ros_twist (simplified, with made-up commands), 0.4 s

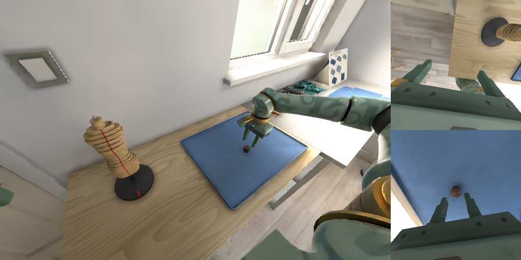R 442 -457 76, 0 -1 -100, 99 10 0, 40. L 414 256 298, 0 0 -100, 0 -100 0, 110. Base. Head -28 42. Camera 194 -39 518, 66 -35 -67, -47 -88 0

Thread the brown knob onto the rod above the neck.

right_twist: {linear: {x: 0.001, y: -0.004, z: -0.089}, angular: {x: 0.00, y: 0.00, z: 0.00}}
right_gripper: {position: 0.040}
left_twist: {linear: {x: 0.000, y: 0.000, z: 0.000}, angular: {x: 0.00, y: 0.00, z: 0.00}}
left_gripper: {position: 0.110}
cmd_vel: {linear: {x: 0.000, y: 0.000}, angular: {z: 0.000}}
head: {pan: 0.00, tilt: 0.00}
